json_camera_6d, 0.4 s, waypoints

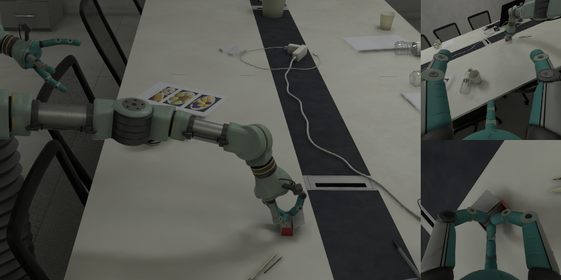R 192 193 1461, 41 80 44, -90 44 2, 10, tips 0 -15 133, 7 5 130, -12 8 133. L -415 -206 1659, 92 38 -9, -18 21 -96, 142, tips 0 82 147, 71 -41 147, -71 -41 147. Camera 890, 2 -88 -47
{"right": {"position": [0.192, 0.193, 1.461], "rotation": [0.176, 0.404, -0.898, -0.897, 0.442, 0.023], "gripper": 0.010, "thumb": [0.000, -0.015, 0.133], "index": [0.007, 0.005, 0.130], "middle": [-0.012, 0.008, 0.133]}, "left": {"position": [-0.415, -0.206, 1.659], "rotation": [0.344, -0.901, -0.265, -0.184, 0.212, -0.960], "gripper": 0.142, "thumb": [0.000, 0.082, 0.147], "index": [0.071, -0.041, 0.147], "middle": [-0.071, -0.041, 0.147]}}

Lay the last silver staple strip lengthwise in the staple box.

{"right": {"position": [0.191, 0.193, 1.461], "rotation": [0.176, 0.405, -0.897, -0.893, 0.449, 0.028], "gripper": 0.024, "thumb": [0.000, -0.021, 0.133], "index": [0.016, 0.010, 0.132], "middle": [-0.018, 0.011, 0.133]}, "left": {"position": [-0.415, -0.206, 1.659], "rotation": [0.344, -0.901, -0.265, -0.185, 0.211, -0.960], "gripper": 0.142, "thumb": [0.000, 0.082, 0.147], "index": [0.071, -0.041, 0.147], "middle": [-0.071, -0.041, 0.147]}}
